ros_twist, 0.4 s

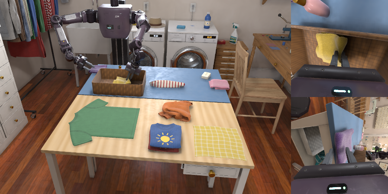R 448 -139 14, 0 88 -47, 0 47 88, 40. L 676 209 46, 0 -40 -92, -1 92 -40, 10. Base. Camera 2287 490 870, -85 -8 -51, -10 100 0

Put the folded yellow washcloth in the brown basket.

right_twist: {linear: {x: 0.000, y: -0.001, z: 0.000}, angular: {x: 0.00, y: 0.00, z: 0.00}}
right_gripper: {position: 0.040}
left_twist: {linear: {x: 0.001, y: 0.050, z: -0.012}, angular: {x: 0.65, y: 0.00, z: 0.02}}
left_gripper: {position: 0.007}
cmd_vel: {linear: {x: 0.000, y: 0.000}, angular: {z: 0.000}}
